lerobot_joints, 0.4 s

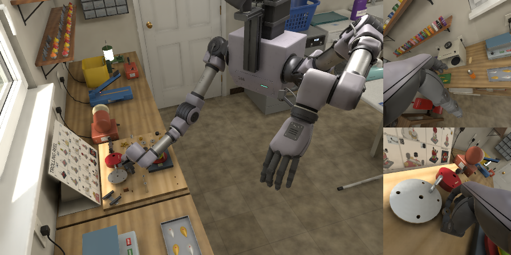R joints 39 2 34 -37 -83 108, 571 -403 19, 0 -3 -100, -20 -98 3, 7, tips 15 29 108, 22 59 110, 5 44 67, -11 40 59, -27 37 55. L joints -23 142 75 -27 43 166, 592 425 556, 0 0 -100, -100 0 0, 96, tips 15 12 123, 26 -105 124, 5 -106 125, -16 -106 122, -40 -102 103. Torso joints 675. Base. Camera 1147 696 1127, -56 -59 -59, -69 72 -7
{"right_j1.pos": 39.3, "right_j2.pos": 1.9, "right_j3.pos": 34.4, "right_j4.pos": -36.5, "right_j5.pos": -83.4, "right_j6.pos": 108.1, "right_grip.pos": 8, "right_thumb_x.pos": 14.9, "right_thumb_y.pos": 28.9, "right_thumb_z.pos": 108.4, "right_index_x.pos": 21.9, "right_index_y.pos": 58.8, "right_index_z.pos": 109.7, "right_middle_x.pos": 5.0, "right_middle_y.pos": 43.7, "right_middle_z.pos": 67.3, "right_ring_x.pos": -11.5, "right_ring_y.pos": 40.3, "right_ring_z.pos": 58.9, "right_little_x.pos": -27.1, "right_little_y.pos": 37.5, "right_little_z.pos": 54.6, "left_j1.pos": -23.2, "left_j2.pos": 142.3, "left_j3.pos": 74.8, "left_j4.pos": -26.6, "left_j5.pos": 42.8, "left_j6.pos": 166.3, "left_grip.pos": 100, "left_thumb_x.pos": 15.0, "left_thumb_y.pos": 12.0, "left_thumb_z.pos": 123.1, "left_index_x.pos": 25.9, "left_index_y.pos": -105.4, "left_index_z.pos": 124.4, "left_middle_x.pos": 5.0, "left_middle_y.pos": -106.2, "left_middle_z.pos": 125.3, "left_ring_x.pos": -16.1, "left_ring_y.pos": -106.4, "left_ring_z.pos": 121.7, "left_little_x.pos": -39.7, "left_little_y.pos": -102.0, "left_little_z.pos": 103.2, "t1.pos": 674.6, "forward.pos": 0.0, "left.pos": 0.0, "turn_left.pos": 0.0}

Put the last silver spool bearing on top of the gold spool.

{"right_j1.pos": 37.9, "right_j2.pos": 1.9, "right_j3.pos": 39.6, "right_j4.pos": -36.3, "right_j5.pos": -86.5, "right_j6.pos": 105.8, "right_grip.pos": 0, "right_thumb_x.pos": 16.4, "right_thumb_y.pos": 32.2, "right_thumb_z.pos": 106.6, "right_index_x.pos": 22.0, "right_index_y.pos": 54.9, "right_index_z.pos": 108.0, "right_middle_x.pos": 5.0, "right_middle_y.pos": 43.7, "right_middle_z.pos": 65.0, "right_ring_x.pos": -11.5, "right_ring_y.pos": 41.3, "right_ring_z.pos": 57.6, "right_little_x.pos": -27.1, "right_little_y.pos": 38.5, "right_little_z.pos": 53.0, "left_j1.pos": -23.2, "left_j2.pos": 142.3, "left_j3.pos": 74.8, "left_j4.pos": -26.6, "left_j5.pos": 42.8, "left_j6.pos": 166.3, "left_grip.pos": 100, "left_thumb_x.pos": 15.0, "left_thumb_y.pos": 11.9, "left_thumb_z.pos": 123.1, "left_index_x.pos": 25.9, "left_index_y.pos": -105.4, "left_index_z.pos": 124.4, "left_middle_x.pos": 5.0, "left_middle_y.pos": -106.2, "left_middle_z.pos": 125.3, "left_ring_x.pos": -16.1, "left_ring_y.pos": -106.3, "left_ring_z.pos": 121.7, "left_little_x.pos": -39.7, "left_little_y.pos": -102.0, "left_little_z.pos": 103.2, "t1.pos": 674.6, "forward.pos": 0.1, "left.pos": 0.1, "turn_left.pos": 0.0}
